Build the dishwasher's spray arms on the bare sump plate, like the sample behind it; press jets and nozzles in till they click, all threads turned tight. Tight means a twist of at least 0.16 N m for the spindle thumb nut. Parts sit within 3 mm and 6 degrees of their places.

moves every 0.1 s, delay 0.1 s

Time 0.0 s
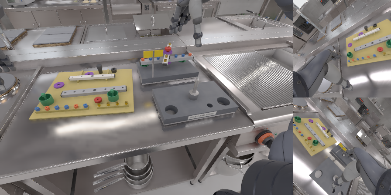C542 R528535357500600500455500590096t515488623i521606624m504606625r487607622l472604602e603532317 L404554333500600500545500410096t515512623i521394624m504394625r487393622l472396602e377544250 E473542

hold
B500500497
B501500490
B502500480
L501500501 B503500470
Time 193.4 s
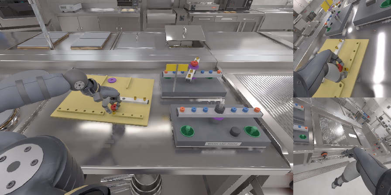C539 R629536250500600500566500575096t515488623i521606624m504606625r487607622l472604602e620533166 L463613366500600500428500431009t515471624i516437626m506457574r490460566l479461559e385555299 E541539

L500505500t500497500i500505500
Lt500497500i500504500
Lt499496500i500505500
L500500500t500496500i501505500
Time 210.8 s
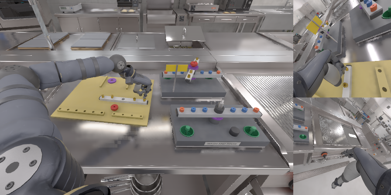C539 R629536250500600500566500575096t515488623i521606624m504606625r487607622l472604602e620533166 L498611390502600503407503464000t521456581i518455624m506456574r490460566l478461560e411554336 E541539

L493532497
L494526498i498491503
L494513497i498490504
L496500498i498489504
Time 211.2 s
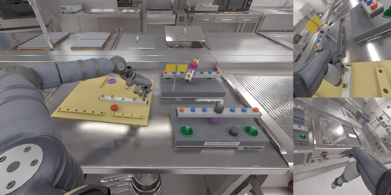C539 R629536250500600500566500575096t515488623i521606624m504606625r487607622l472604602e620533166 L498612390502600503407503464000t521456581i519459621m506456574r490460566l478461560e411555336 E541539

L499492500i498491503
L499486501
L487485501i500499500
L474490502i500502500
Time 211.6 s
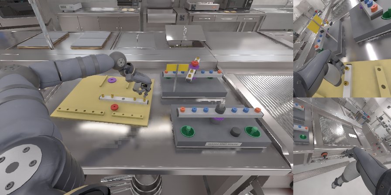C539 R629536250500600500566500575096t515488623i521606624m504606625r487607622l472604602e620533165 L497609388500600500407500464000t521456581i517448625m506456574r490460566l478461560e411554334 E541539

L471499504
L476509504i500502500
L486516502i500503499
L495519500
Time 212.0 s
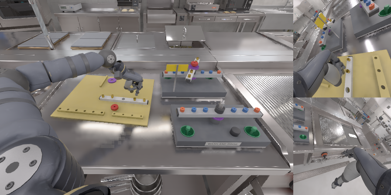C539 R630536250500600500566500575096t515488623i521606624m504606625r487607622l472604602e620533165 L486608390500600500407500464000t521456581i517450625m506456574r490460566l478461560e406554330 E541539

L499518499i500501500
L498520498
L497524498i500497501
L495527497i499495502
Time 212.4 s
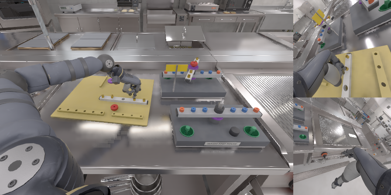C539 R629536250500600500566500575096t515488623i521606624m504606625r487607622l472604602e620533166 L485612392502600502407502464000t521456581i518457623m506456574r490460566l478461560e405555331 E541539

L494528497i499492503
L494525496
L495513497
L497500498i498491503
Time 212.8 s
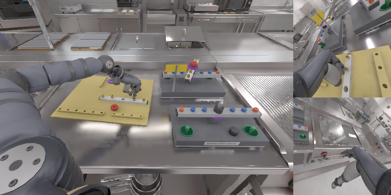C539 R629536250500600501566500575096t515488623i521606624m504606625r487607622l472604602e620533167 L485612392502600503407503464000t521456581i518458622m506456574r490460566l478461560e405555331 E541539

L500492499i498491503
L500486500i499492502
L489484501i500499500
L475489503i500503499
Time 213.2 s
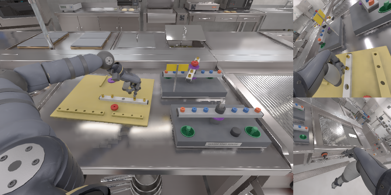C539 R629536250500600500566500575096t515488623i521606624m504606625r487607622l472604602e620533165 L485609390500600500407500464000t521456581i517449626m506456574r490460566l478461560e405554329 E541539

L464496505
L459500506
Re500500500 L459503506e488505485
L461504506i500499500
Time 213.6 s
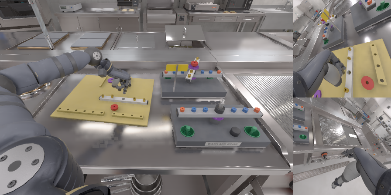C539 R630536250500600500566500575096t515488623i521606624m504606625r487607622l472604602e620533165 L471606392500600500407500464000t521456581i517453624m506456574r490460566l478461560e399554323 E541539

L469505505
L477509503
L488513501
L495517500
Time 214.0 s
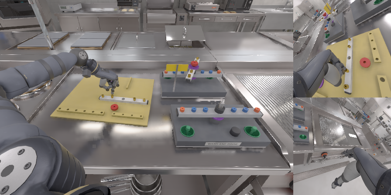C539 R630536250500600500566500575096t515488623i521606624m504606625r487607622l472604602e620533165 L457609394500600500407500464000t521456581i518454624m506456574r490460566l478461560e396556319 E541539

L498518499i500498501
L496523499i499494502
L495526500t500499500
L496528500
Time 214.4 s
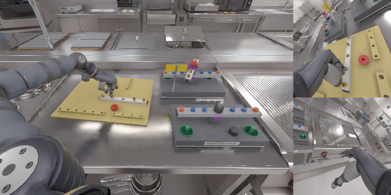C539 R629536250500600501566500575096t515488623i521606624m504606625r487607622l472604602e619533167 L455612396501600502407502464000t521457581i519460622m506456574r490460566l478461560e395556321 E541539

L496526501i498487505
L495524500i497485505
L496513501i497483506
L497500501i496482506
